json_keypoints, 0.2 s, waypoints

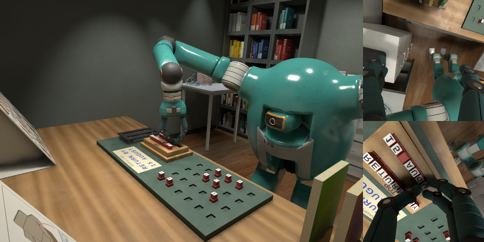R 390 -297 67, -9 3 -100, -73 68 8, 2, tips 0 -10 145, 12 13 147, -12 5 145. L 329 277 322, 0 -1 -100, -1 -100 1, 126, tips 0 75 145, 12 -74 147, -12 -74 147. Base. Camera 1002 219 376, -75 -60 -29, -63 77 4
{"right": {"points": [401.0, -300.5, 186.0, 398.3, -305.0, 65.6, 382.3, -289.9, 67.5], "thumb": [0.0, -10.0, 145.0], "index": [11.5, 13.4, 146.7], "middle": [-11.5, 4.7, 144.9]}, "left": {"points": [328.8, 278.0, 441.6, 328.1, 203.9, 322.2, 329.5, 350.0, 320.9], "thumb": [0.0, 75.1, 145.4], "index": [11.5, -74.0, 146.5], "middle": [-11.5, -74.1, 146.5]}, "base": [0.0, 0.0, 0.000]}

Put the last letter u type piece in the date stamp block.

{"right": {"points": [401.0, -300.4, 183.0, 397.6, -304.3, 62.7, 383.1, -290.7, 64.3], "thumb": [0.0, -5.5, 143.3], "index": [11.5, 6.2, 144.2], "middle": [-11.5, 4.6, 144.9]}, "left": {"points": [329.0, 278.2, 441.6, 328.4, 204.1, 322.3, 329.7, 350.2, 321.0]}, "base": [0.1, 0.0, 0.000]}
